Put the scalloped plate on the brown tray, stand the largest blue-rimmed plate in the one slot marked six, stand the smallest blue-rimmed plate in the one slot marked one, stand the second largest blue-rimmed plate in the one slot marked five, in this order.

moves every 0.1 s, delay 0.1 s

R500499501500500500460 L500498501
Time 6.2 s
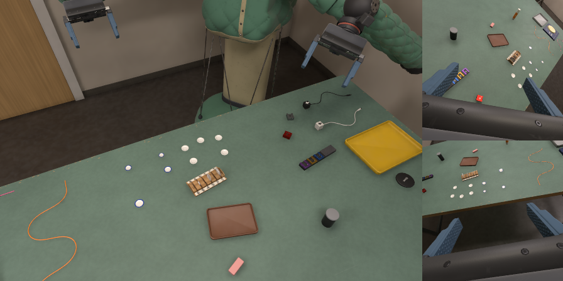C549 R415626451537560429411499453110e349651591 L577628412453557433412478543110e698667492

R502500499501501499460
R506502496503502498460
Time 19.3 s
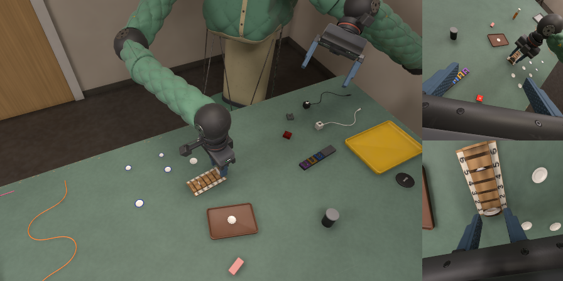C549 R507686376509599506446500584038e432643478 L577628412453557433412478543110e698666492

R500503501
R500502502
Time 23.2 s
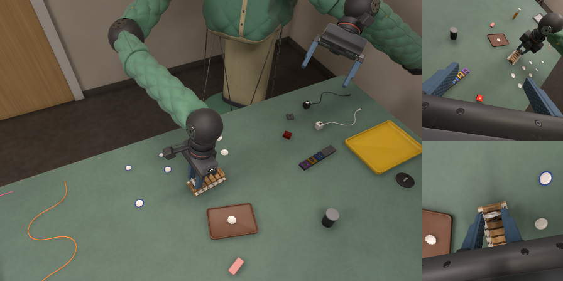C549 R489686364485598491446499584029e430634477 L577628412453557433412478543110e698666492

R500502502
R500501502
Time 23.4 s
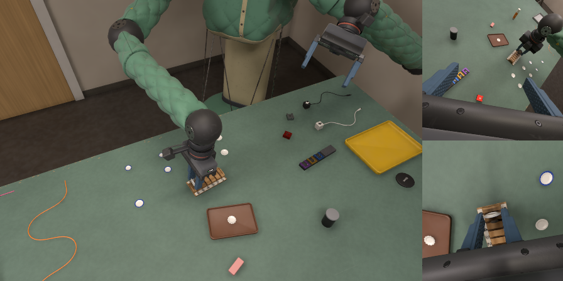C549 R489687364486599491446500584029e429635477 L577628412453557433412478543110e698666492

R500501502
R500501501
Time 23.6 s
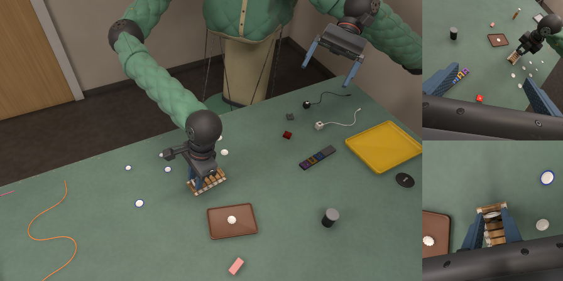C549 R489687364486599491446500584029e429635477 L577628412453557433412478543110e698666492

R500502501
R500502502
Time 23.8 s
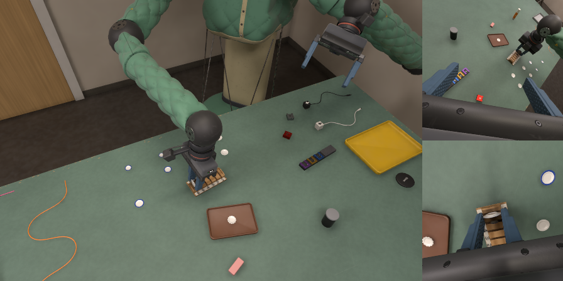C549 R489688364486599491446500584029e430636478 L577628412453557433412478543110e698666492

hold
hold
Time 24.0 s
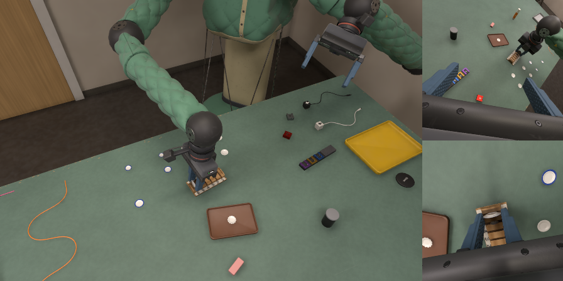C549 R489689364486599491446500584029e430636478 L577628412453557433412478543110e698666492

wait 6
R500498501500500500509
hold
hold
